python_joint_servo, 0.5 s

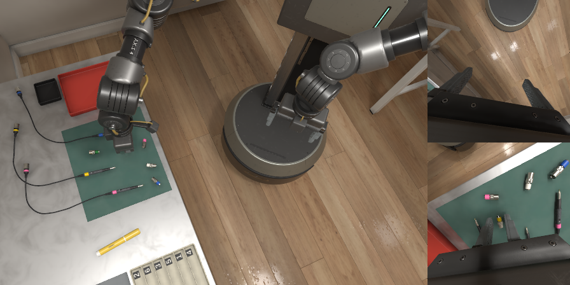R joints 95 36 -113 54 -76 14 166, 627 -446 28, 0 -1 -100, 84 55 -1, 25. L joints 133 -12 -130 101 -34 34 -156, 456 -31 164, 0 0 -100, 0 100 0, 110. Torso joints 717. Camera 930 -140 996, -39 -7 -92, -37 92 9
right.servo_j([1.655, 0.624, -1.966, 0.944, -1.332, 0.250, 2.898])
right.gripper.move(0.025)
left.servo_j([2.326, -0.203, -2.264, 1.757, -0.602, 0.589, -2.724])
left.gripper.move(0.110)
torso.move(0.717)

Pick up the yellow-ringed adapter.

right.servo_j([1.631, 0.619, -1.961, 0.931, -1.316, 0.243, 2.909])
